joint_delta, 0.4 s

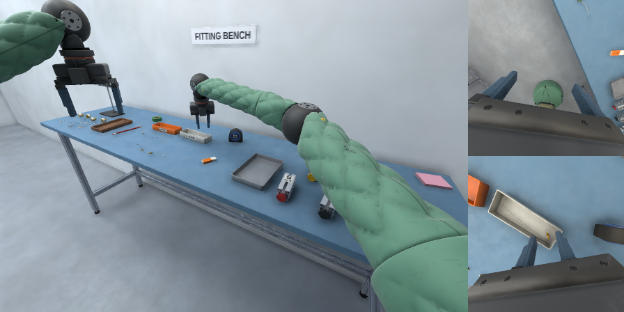R joints 96 14 -89 46 -95 86 -144, 1095 -105 84, 21 -2 -98, -7 -100 0, 38. L joints 99 41 -69 95 99 -116 57, 783 220 265, 0 0 -100, 0 -100 0, 110. Torso joints 453. Camera 153 -21 420, 85 -22 -48, -25 -97 0

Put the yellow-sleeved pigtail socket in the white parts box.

R531488509472513531483570 L500499500499500500500500
